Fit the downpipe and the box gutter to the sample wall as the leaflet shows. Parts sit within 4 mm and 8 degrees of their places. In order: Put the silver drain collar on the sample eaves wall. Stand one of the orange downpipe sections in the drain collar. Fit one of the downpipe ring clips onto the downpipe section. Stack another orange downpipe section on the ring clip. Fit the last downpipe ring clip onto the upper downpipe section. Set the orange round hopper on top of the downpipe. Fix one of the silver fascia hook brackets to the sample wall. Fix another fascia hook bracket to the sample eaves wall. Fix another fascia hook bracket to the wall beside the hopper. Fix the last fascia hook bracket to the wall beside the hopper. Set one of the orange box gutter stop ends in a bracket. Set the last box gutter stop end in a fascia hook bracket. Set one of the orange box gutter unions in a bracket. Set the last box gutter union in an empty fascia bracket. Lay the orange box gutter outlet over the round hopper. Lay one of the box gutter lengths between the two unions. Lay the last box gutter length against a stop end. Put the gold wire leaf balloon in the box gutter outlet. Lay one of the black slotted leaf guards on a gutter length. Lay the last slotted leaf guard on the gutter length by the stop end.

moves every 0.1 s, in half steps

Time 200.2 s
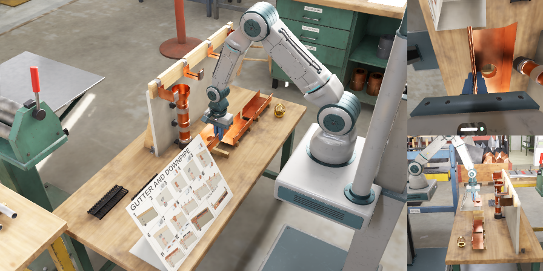C540 R508761565500600502415499552007e541628538

R488382513
R484384514501500502500
R485384516
R483384519
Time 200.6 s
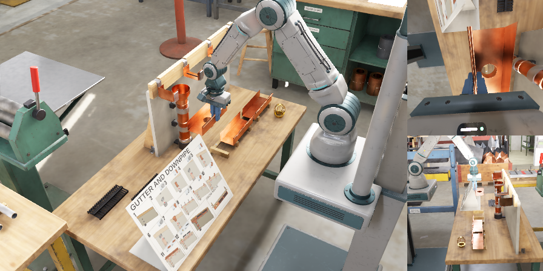C540 R506738568499600502415498553007e552616531

R482384520
R478386521
R475388526501500502500
R471392532
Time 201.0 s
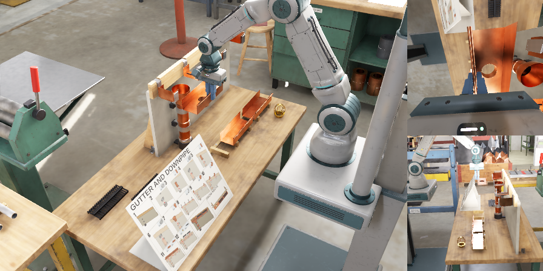C540 R502715572498600502415498553007e560609527

R461402544
R448414555
R436434568503500501500e460530525
R431454572
